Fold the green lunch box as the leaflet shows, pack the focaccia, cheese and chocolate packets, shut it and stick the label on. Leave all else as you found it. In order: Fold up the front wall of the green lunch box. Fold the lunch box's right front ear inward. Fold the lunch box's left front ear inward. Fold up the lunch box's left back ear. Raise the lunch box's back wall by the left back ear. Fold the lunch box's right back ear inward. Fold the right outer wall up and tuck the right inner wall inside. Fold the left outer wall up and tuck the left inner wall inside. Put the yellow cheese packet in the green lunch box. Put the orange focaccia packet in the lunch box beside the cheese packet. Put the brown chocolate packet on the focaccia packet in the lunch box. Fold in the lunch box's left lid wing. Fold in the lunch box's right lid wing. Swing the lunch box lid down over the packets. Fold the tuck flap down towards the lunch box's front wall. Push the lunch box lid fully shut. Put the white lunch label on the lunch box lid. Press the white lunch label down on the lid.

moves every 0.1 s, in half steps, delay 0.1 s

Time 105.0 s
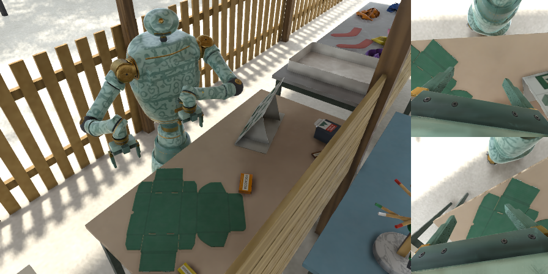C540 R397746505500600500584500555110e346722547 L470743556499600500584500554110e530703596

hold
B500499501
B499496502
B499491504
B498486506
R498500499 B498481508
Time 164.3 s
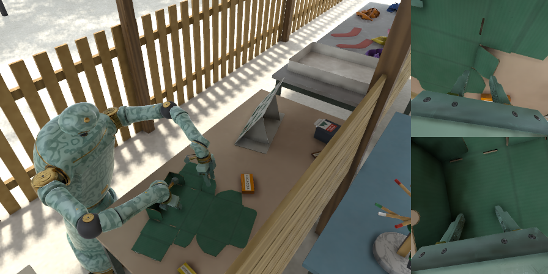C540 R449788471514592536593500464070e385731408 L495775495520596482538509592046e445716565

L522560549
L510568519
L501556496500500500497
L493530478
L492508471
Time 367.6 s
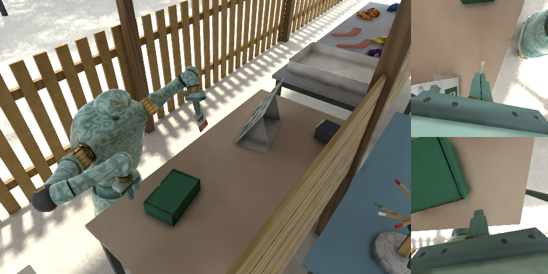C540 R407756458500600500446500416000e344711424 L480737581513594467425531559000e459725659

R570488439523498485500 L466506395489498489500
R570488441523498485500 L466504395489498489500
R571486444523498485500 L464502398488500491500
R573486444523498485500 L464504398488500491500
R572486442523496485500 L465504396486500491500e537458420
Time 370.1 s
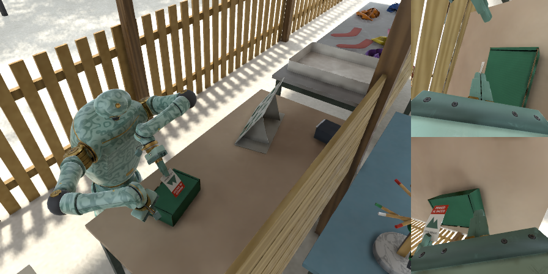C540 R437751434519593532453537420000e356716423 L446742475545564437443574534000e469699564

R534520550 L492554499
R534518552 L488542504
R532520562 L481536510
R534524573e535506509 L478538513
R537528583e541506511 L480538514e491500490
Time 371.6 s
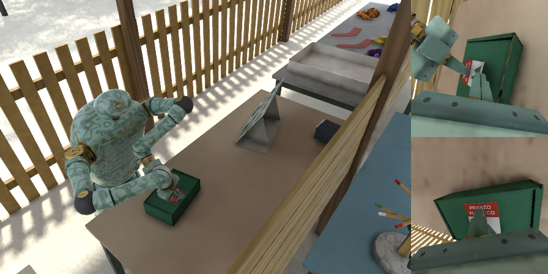C540 R455769471519593532453537420000e377724428 L439766478546563438443575534000e465702556

L500498500499500502522
hold
hold
hold
hold
hold
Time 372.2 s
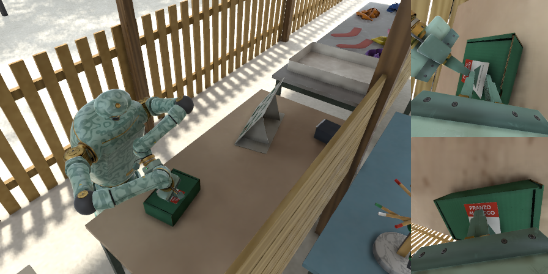C540 R455769471519593532453537420000e377724428 L439766478545564437442574534022e465703556

L489494506
L469486518
L455476528502500501500
L447470531504500506500
R497500501 L453462538509498510511
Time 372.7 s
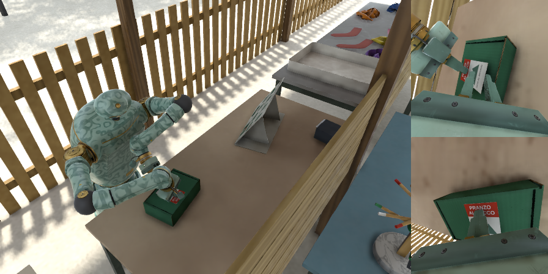C540 R455769471519593532453537420000e377724428 L433764482545564438442574534022e463700556

R497484501 L469456548516496515500
R483476511 L495456564521492517528
R461482524 L523464580527490514500
R456504526 L545472590530488511525
R473526515 L552476593531486510500
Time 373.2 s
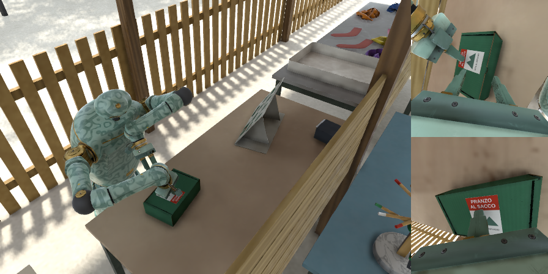C540 R451766473519593532453537420000e375722428 L429754496539577450432561541059e465693565

R490522505 L551476595532484510526
R495492502 L551474595532484510500
R481476510 L540480575525488507500
R458482525 L520490538514494503500
R451504526 L505498510
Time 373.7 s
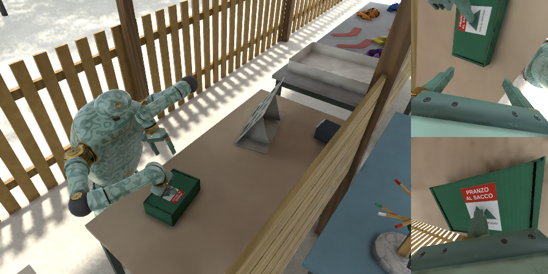C540 R447767476519593532453537420000e371723426 L441747519537590476423544546110e471690585

R470522516
R489524506
R499514504
hold
hold
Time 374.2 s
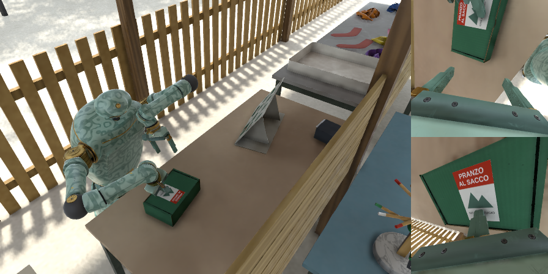C540 R440770480519593532453537420000e368725425 L442747520537591478422542546110e471690585

hold
hold
R498468493502500501510
R494434483502500501540
R487420461500500500539
R481430439500500500540
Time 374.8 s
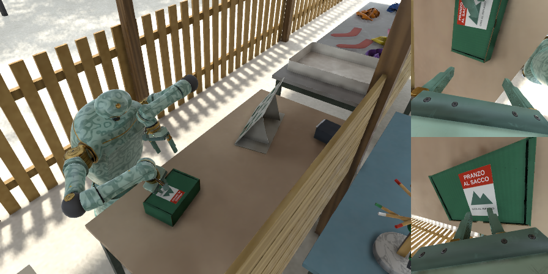C540 R439761477519593533453538420042e367722425 L442747520537591478422542546110e471690585

R479436427500500500534e456468496
R479438426500500500538
R479436427
R480442435
R486462458
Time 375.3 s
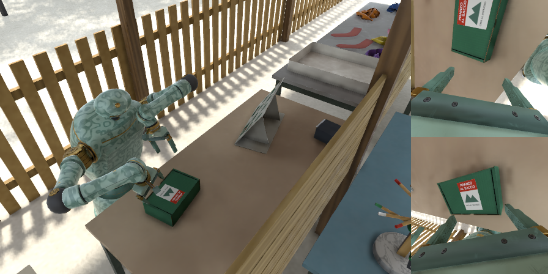C540 R434745459519592533453538420110e356714424 L442747520537591478422543546110e471689585

R495486485
hold
hold
hold
hold
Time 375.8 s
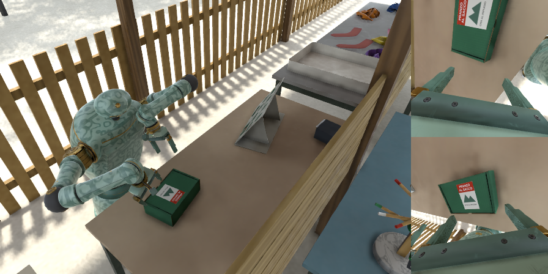C540 R433742455519593533453538420110e355712424 L442747520537591478422542546110e471689585

hold
hold
hold
hold
hold
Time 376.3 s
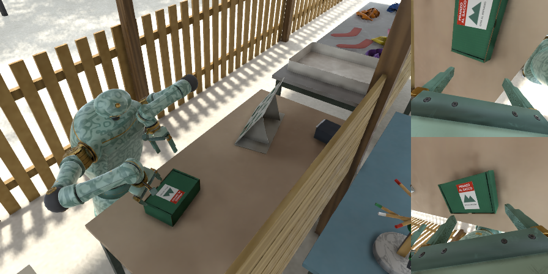C540 R433742455519593533453538420110e355712424 L442747520537591478422542546110e471689585

done
